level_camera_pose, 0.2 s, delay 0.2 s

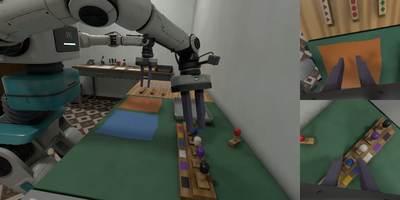R 159 236 423, 16 94 -31, -89 0 -46, 38. L -20 227 904, -3 98 -19, 99 0 -16, 32. Base. Camera 1094, 2 34 94, 100 -5 0
R540559356516594469411500454038 L495557476497598481599500484032 B500500500

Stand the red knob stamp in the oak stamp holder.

R550550357529591470428500430046
